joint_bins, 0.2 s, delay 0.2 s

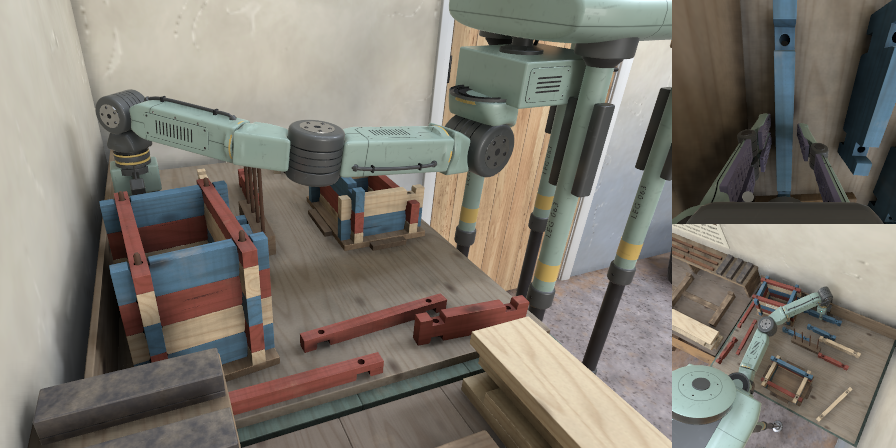R joints -12 95 86 53 -92 -96 47, 877 -170 866, 0 0 -100, -100 -4 0, 34. Torso joints 616. Base. Camera 825 762 1340, -32 -82 -47, -93 36 1

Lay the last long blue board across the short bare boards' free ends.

128 128 128 128 128 128 128 17 128 128 128 128
